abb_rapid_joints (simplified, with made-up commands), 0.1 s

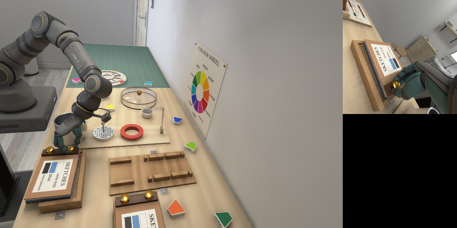R joints 7 43 -48 86 -5 75 111, 315 -350 875, 0 -1 -100, -93 -37 0, 13, tips 10 26 104, 21 51 106, 4 52 105. Torso joints 468. Base. Camera 437 -879 1350, 29 79 -54, 95 -27 13
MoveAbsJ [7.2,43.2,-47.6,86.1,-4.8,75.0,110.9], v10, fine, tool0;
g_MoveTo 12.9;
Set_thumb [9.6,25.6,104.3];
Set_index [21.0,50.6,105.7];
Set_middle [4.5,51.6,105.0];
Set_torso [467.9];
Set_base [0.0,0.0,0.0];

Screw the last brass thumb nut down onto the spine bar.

MoveAbsJ [19.9,55.7,-47.5,64.4,11.6,100.3,133.0], v1000, fine, tool0;
g_MoveTo 0.0;
Set_thumb [16.6,49.6,95.3];
Set_index [17.8,38.5,101.6];
Set_middle [4.5,40.6,100.0];
